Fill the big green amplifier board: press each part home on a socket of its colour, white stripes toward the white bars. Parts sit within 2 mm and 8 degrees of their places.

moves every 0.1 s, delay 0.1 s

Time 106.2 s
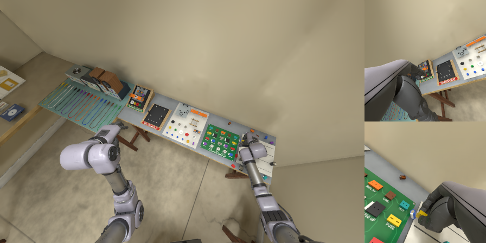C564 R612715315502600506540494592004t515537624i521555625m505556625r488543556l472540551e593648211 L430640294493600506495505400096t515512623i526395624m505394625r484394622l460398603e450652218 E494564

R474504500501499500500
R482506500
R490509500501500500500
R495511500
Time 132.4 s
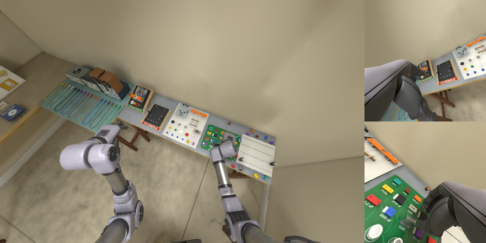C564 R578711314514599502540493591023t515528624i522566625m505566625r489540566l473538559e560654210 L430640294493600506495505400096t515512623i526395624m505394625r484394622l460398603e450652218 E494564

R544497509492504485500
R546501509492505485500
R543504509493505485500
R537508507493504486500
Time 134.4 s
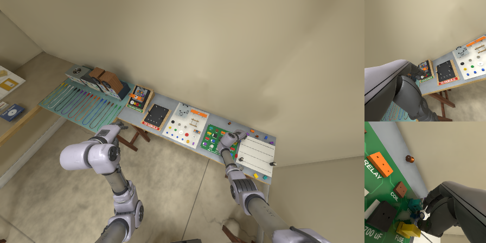C564 R612724321554581476552490585022t514529624i522566625m505566625r489540566l473538559e568649239 L430640294493600506495506400096t515512623i526395624m505394625r484394622l460398603e450652218 E494564

R499503497t501498501
hold
R499502497t501497501
Rt501496501
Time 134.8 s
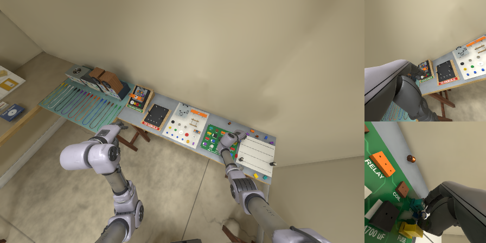C564 R612725321553581477552490585021t515530624i522566625m505566625r489540566l473538559e568649240 L430640294493600506495505400096t515512623i526395624m505394625r484394622l460398603e450652218 E494564

hold
R499501497t501495501
R499500497
R499499497
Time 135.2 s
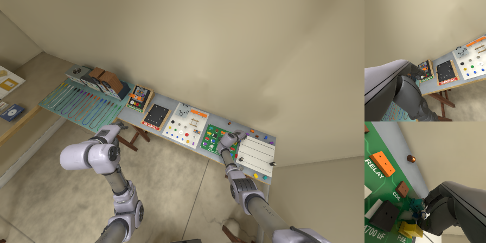C564 R612725321553581477552490585021t515530624i522566625m505566625r489540566l473538559e568649240 L430640294493600506495505400096t515512623i526395624m505394625r484394622l460398603e450652218 E494564

hold
Rt500495500
Rt499495500
hold
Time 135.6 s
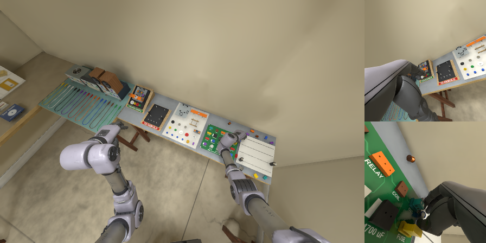C564 R612725320553581477552490585022t516529624i522566625m505566625r489540566l473538559e568649239 L430640294493600506495505400096t515512623i526395624m505394625r484394622l460398603e450652218 E494564

hold
Rt499495501
hold
Rt499499500m500499500
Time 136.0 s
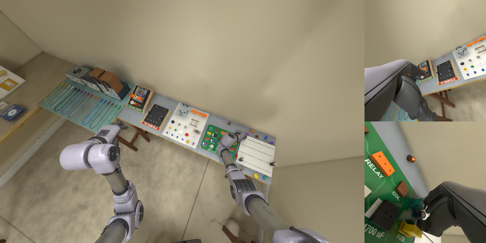C564 R612725320554581477552490585023t515528625i522566625m505566625r489540566l473538559e568649239 L430640294493600506495506400096t515512623i526395624m505394625r484394622l460398603e450652218 E494564

Rt500505500i500497500m500495500
Rt500505500
Rt500504500i500497500m500495500
Rt500504500i500497500m500495500
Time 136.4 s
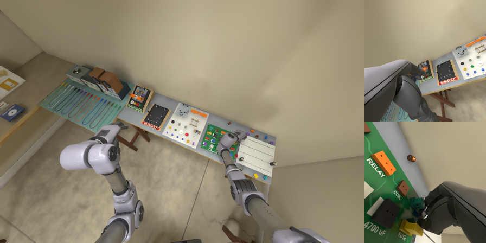C564 R612725320553581476552490585014t515533624i522563625m505561625r489540566l473538559e568649239 L430640294493600506495505400096t515512623i526395624m505394625r484394622l460398603e450652218 E494564

Rt500504500i500496500m500495500
Rt500504500m500495500
Rt500503499i500499500m500499499
Rt501510497i500497499m500497498r500500499l500500499
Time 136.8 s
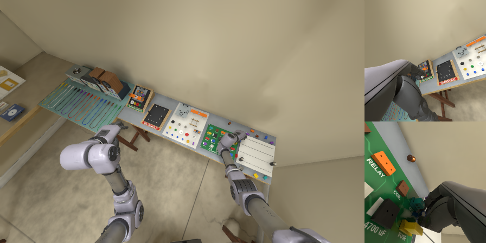C564 R612725320554581477552490585010t515534625i522561625m505557626r489540566l473538559e568649239 L430640294493600506495505400096t515512623i526395624m505394625r484394622l460398603e450652218 E494564

Rt502516494i500494498m500494496r500500497l500500497
R500499500t502517494i499492497m500492496
R500493500i499490497r500500497l500500498
R500486500501501500500t501515495r500500497l500500498
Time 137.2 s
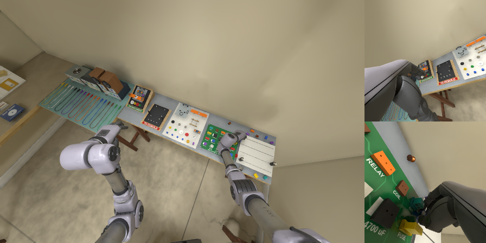C564 R612724320553581476552490585007t515537624i522562625m505556624r489540563l473538557e568649239 L430640294493600506495505400096t515512623i526395624m505394625r484394622l460398603e450652218 E494564

R500482499503505501500l500500498
R498481497504509502500r500500497l500500498
R496484495505513503500
R495489492506515503500r500501497l500501498
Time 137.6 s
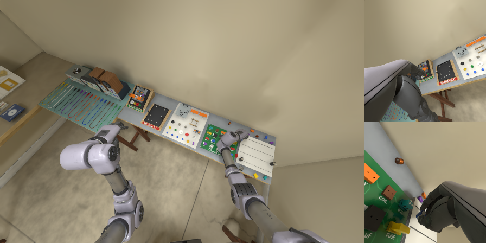C564 R611716319548584475563487577007t515537624i522562625m505556624r489540559l473538554e568650235 L430640294493600506495505400096t515512623i526395624m505394625r484394622l460398603e450652218 E494564

R494493489507516503500
R492495488507517503500
R491496487507517503500m500494498r500501499l500501498
R491496487508517504500
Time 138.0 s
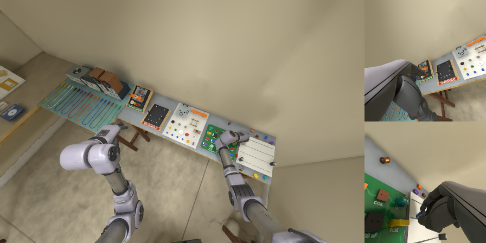C564 R608714314538589474579484560007t515537624i522562625m505556624r488541557l473539552e566651234 L430640294493600506495505400096t515512623i526395624m505394625r484394622l460398603e450652218 E494564

R492498485507517504500
R491499485507517503500
R490499485507517503500
R490499485507517504500
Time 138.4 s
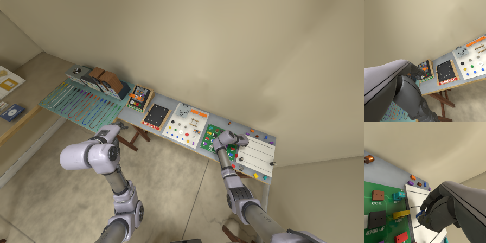C564 R603713307525594477593483532007t515537624i522562625m505556625r488542556l472540551e563652230 L430640294493600506495505400096t515512623i526395624m505394625r484394622l460398603e450652218 E494564

R491499485507516504500
R491499484507516503500
R491500484507517503500
R491500486507517504500
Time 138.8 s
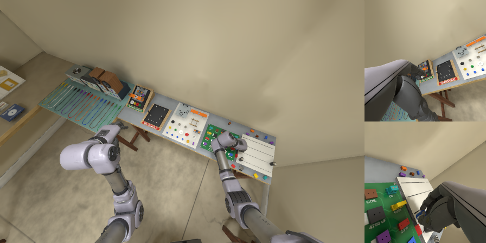C564 R599713301516597482599485509007t515537624i522562625m505556625r488542556l472540551e562653227 L430640294493600506495505400096t515512623i526395624m505394625r484394622l460398603e450652218 E494564

R492501486507517504500
R492501486507517504500
R492501487507516504500
R493503489507516503500
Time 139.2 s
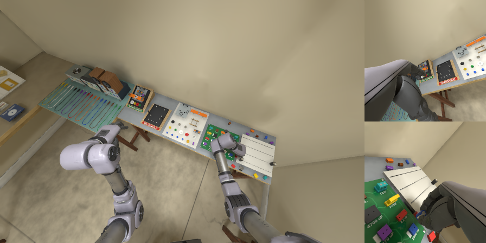C564 R595713295506599491598492482007t515537624i522562625m505556625r488542556l472540551e561653224 L430640294493600506495505400096t515512623i526395624m505394625r484394622l460398603e450652218 E494564

R495505491506515503500
R497505494505513503500
R499509497503508502500
R500511499501503501500
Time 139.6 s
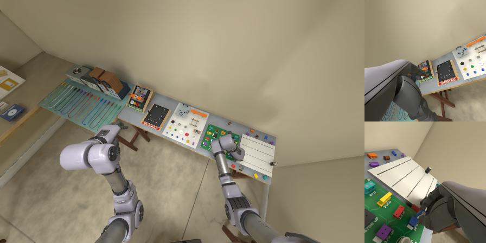C564 R593715292501600499592499461007t515537624i522562625m505556625r488542556l472540551e561653222 L430640294493600506495505400096t515512623i526395624m505394625r484394622l460398603e450652218 E494564

R500507500
R500502500
hold
hold
R498502501498500497500t503525489i499484494m500489495l500500501
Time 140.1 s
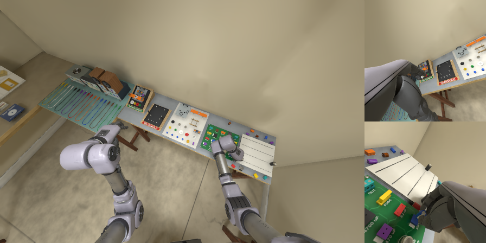C564 R593718292500600500592500460007t515537624i522562625m505556625r488542556l472540551e561653222 L430640294493600506495505400096t515512623i526395624m505394625r484394622l460398603e450652218 E494564

R496503502497500495500t505537479i498477489m500483490
R495503503496500494500t505538479m500483490l500501500
R496503502496500494500t506538479i498476489m500482490
R497502502498500496500t506537479r500501499
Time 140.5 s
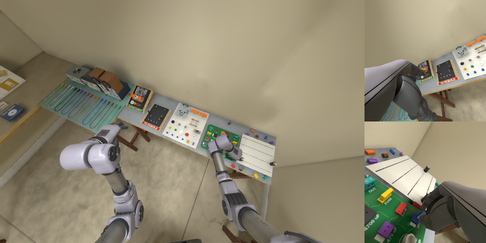C564 R591719292508600495591491460005t514539623i522561625m505555625r488542556l472540551e559653226 L430640294493600506495505400096t515512623i526395624m505394625r484394622l460398603e450652218 E494564

R499503500
R500504499i498475489m500485492
R500504499
R499505499
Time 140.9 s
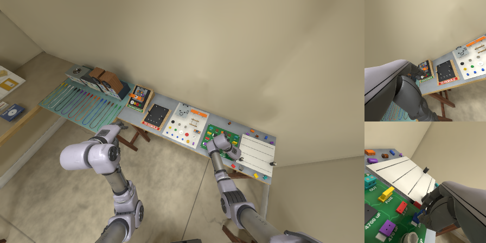C564 R591720292510599494591488460003t515539623i522562625m505552624r488543556l472541551e557652227 L430640294493600506495505400096t515512623i526395624m505394625r484394622l460398603e450652218 E494564

R499507499
R499508498
R499509497
R499511496
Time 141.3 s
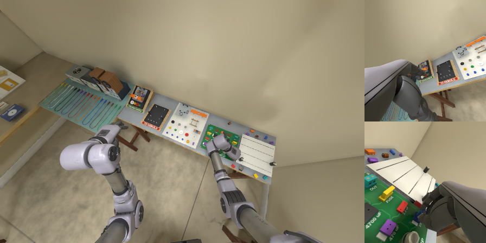C564 R591721292511599494591488460003t515539623i522562625m505552624r488543556l472541551e557652228 L430640294493600506495506400096t515512623i526395624m505394625r484394622l460398603e450652218 E494564

R499510496t506535480i498473487m500489493
R499510496t506536479i498477491m500486491
R499510496
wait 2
R500507497
R500504498
